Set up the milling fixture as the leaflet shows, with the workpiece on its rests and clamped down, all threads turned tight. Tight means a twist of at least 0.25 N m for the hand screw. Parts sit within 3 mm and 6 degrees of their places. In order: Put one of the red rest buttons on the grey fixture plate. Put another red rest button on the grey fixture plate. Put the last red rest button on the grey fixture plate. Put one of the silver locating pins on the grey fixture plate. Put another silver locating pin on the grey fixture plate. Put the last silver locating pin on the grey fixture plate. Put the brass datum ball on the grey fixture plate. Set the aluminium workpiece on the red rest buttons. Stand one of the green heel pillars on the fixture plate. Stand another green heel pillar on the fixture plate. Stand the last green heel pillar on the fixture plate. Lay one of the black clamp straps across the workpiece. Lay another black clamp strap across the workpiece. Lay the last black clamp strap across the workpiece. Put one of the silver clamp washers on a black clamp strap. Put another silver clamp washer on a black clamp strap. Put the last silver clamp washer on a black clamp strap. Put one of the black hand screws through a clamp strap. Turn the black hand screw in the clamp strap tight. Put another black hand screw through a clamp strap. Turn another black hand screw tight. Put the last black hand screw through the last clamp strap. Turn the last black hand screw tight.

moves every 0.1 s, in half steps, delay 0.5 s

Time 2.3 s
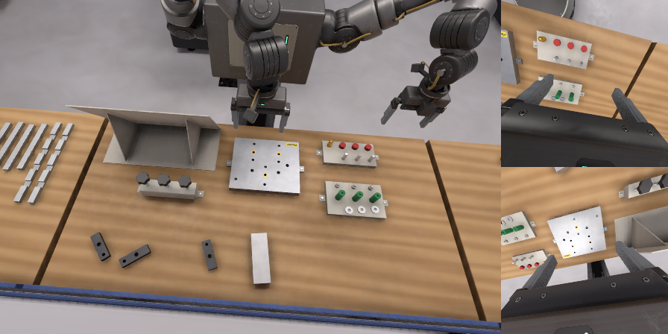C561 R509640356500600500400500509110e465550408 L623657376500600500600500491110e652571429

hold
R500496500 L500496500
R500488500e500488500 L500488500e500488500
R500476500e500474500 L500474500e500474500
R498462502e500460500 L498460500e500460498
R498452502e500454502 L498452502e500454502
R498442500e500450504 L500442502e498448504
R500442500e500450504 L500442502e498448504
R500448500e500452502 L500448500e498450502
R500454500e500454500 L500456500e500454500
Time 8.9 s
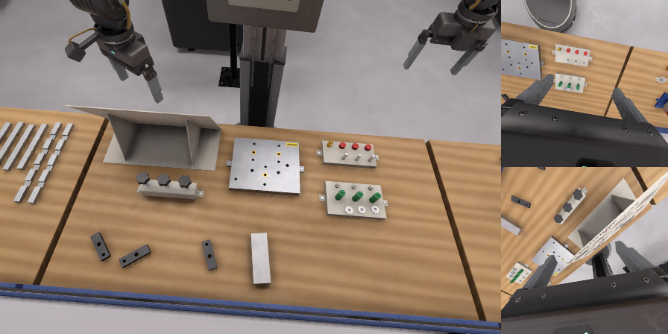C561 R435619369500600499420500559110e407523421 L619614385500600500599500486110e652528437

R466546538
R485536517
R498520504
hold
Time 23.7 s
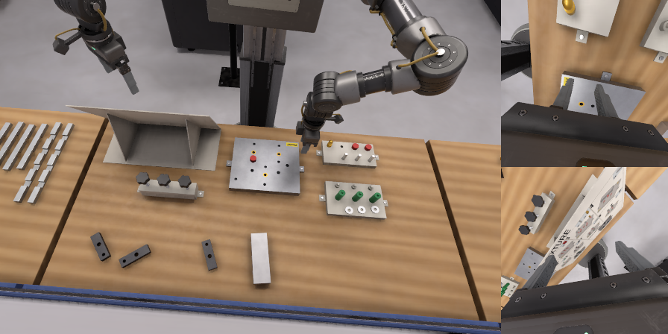C561 R414635391500600500426500567110e376544435 L557697379500600500493500400040e609597369

L613512519
L601520516
L576526510
L544526507e530516540
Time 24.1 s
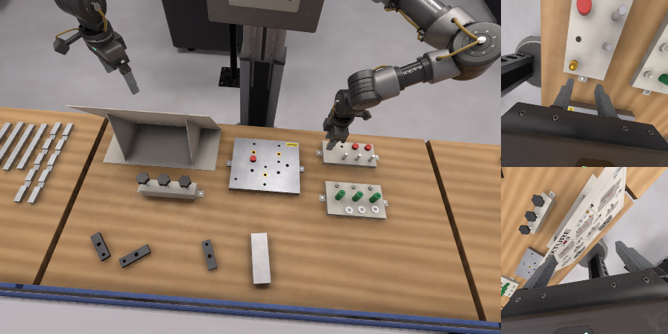C561 R414635391500600500426500567110e376544435 L580696383500600500493500400040e633595380

L518520503e513518521
L506514500
L502506500500500500500
hold
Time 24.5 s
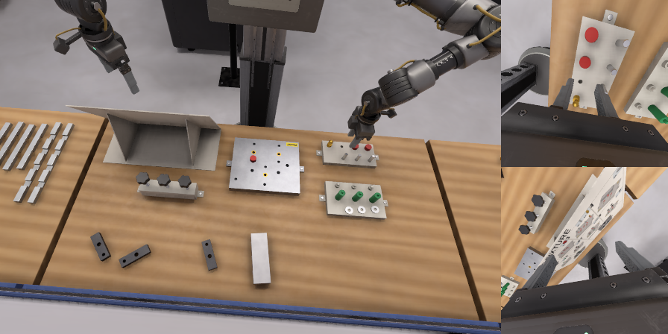C561 R414634391500600500426500567110e376544435 L602698387500600500493500400040e652594398

hold
L500500500
hold
hold
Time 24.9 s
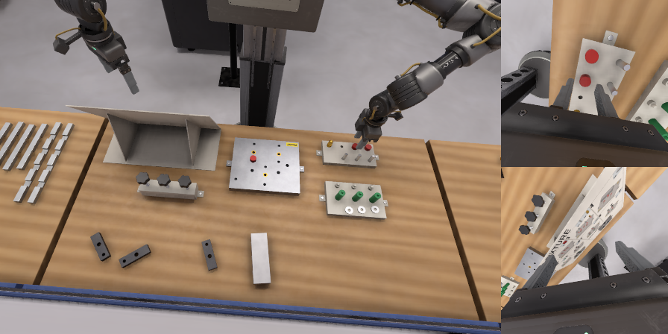C561 R414634391500600500426500567110e376544435 L608703388500600500493500400040e656597403

hold
hold
L498500500
hold
hold
